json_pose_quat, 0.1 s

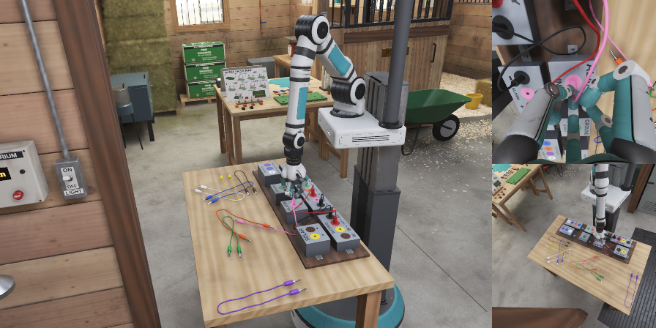R 323 203 112, 0 0 -100, 71 -71 0, 0, tips 0 -12 147, 26 -8 108, 5 4 146, -4 4 145, -26 -8 108. Base. Camera 521 1545 891, 0 -91 -42, -100 3 -5
{"arm": {"position": [0.323, 0.203, 0.112], "rotation": [0.002, 0.924, 0.382, -0.001], "gripper": 0.000, "thumb": [0.000, -0.012, 0.147], "index": [0.026, -0.008, 0.108], "middle": [0.005, 0.004, 0.146], "ring": [-0.004, 0.004, 0.145], "little": [-0.026, -0.008, 0.108]}, "base": [0.000, 0.000, 0.000]}

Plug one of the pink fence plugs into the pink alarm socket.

{"arm": {"position": [0.323, 0.203, 0.098], "rotation": [0.002, 0.924, 0.382, -0.002], "thumb": [0.000, -0.008, 0.146], "middle": [-0.001, 0.002, 0.142], "ring": [0.000, 0.004, 0.143]}}
